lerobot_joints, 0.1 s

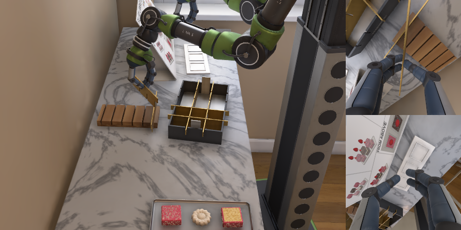R joints 64 -12 120 41 -103 103, 278 -458 1021, 0 0 -100, -91 -42 0, 12, tips 0 -15 145, 12 14 146, -12 14 146. L joints -40 13 84 -32 -81 -115, 488 -61 967, -7 -3 -100, 91 40 -8, 0, tips 0 6 144, 12 -7 146, -12 -7 146. Torso joints 806. Base. Camera 535 1150 1725, -10 -80 -59, -99 13 0
{"right_j1.pos": 63.6, "right_j2.pos": -11.9, "right_j3.pos": 120.1, "right_j4.pos": 41.5, "right_j5.pos": -102.8, "right_j6.pos": 103.2, "right_grip.pos": 9, "right_thumb_x.pos": 0.0, "right_thumb_y.pos": -15.1, "right_thumb_z.pos": 145.0, "right_index_x.pos": 11.5, "right_index_y.pos": 13.7, "right_index_z.pos": 146.3, "right_middle_x.pos": -11.5, "right_middle_y.pos": 13.8, "right_middle_z.pos": 146.4, "left_j1.pos": -40.2, "left_j2.pos": 13.2, "left_j3.pos": 83.7, "left_j4.pos": -31.9, "left_j5.pos": -80.6, "left_j6.pos": -115.5, "left_grip.pos": 0, "left_thumb_x.pos": 0.0, "left_thumb_y.pos": 6.4, "left_thumb_z.pos": 143.9, "left_index_x.pos": 11.5, "left_index_y.pos": -7.0, "left_index_z.pos": 146.1, "left_middle_x.pos": -11.5, "left_middle_y.pos": -7.0, "left_middle_z.pos": 146.0, "t1.pos": 806.3, "forward.pos": 0.0, "left.pos": 0.0, "turn_left.pos": 0.0}

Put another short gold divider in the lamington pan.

{"right_j1.pos": 63.6, "right_j2.pos": -11.9, "right_j3.pos": 120.1, "right_j4.pos": 41.5, "right_j5.pos": -102.8, "right_j6.pos": 103.2, "right_grip.pos": 9, "right_thumb_x.pos": 0.0, "right_thumb_y.pos": -15.2, "right_thumb_z.pos": 144.9, "right_index_x.pos": 11.5, "right_index_y.pos": 13.1, "right_index_z.pos": 146.3, "right_middle_x.pos": -11.5, "right_middle_y.pos": 13.2, "right_middle_z.pos": 146.3, "left_j1.pos": -40.6, "left_j2.pos": 13.6, "left_j3.pos": 83.5, "left_j4.pos": -32.6, "left_j5.pos": -82.3, "left_j6.pos": -113.9, "left_grip.pos": 0, "left_thumb_x.pos": 0.0, "left_thumb_y.pos": -20.8, "left_thumb_z.pos": 125.3, "left_index_x.pos": 11.5, "left_index_y.pos": 16.5, "left_index_z.pos": 133.0, "left_middle_x.pos": -11.5, "left_middle_y.pos": 15.8, "left_middle_z.pos": 133.1, "t1.pos": 806.3, "forward.pos": 0.1, "left.pos": 0.1, "turn_left.pos": 0.0}
